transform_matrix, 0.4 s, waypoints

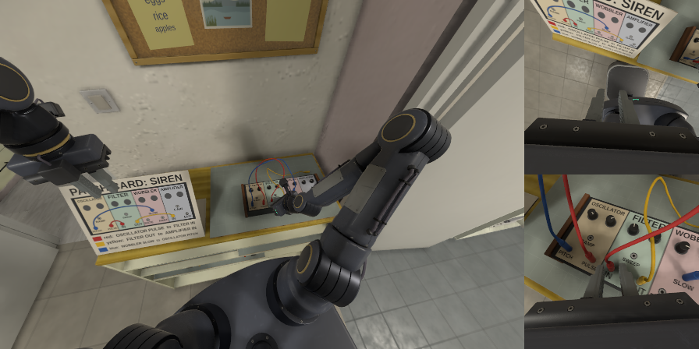R 383 -227 77, 61 21 -76, 30 -95 -2, 22. L 374 205 430, 0 0 -100, 0 -100 0, 22. Base. Camera 42 -30 746, 58 -24 -77, -39 -92 0
right matrix: 0.731 0.301 0.613 0.383 0.218 -0.953 0.209 -0.227 0.647 -0.019 -0.762 0.077; gripper: 0.022
left matrix: 1.000 -0.002 0.001 0.374 -0.002 -1.000 0.003 0.205 0.001 -0.003 -1.000 0.430; gripper: 0.022
base: 0.000 0.000 0.000

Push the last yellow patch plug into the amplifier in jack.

right matrix: 0.809 0.427 0.405 0.331 0.424 -0.900 0.101 -0.281 0.407 0.090 -0.909 0.155
left matrix: 1.000 -0.002 0.001 0.374 -0.002 -1.000 0.004 0.206 0.001 -0.004 -1.000 0.430
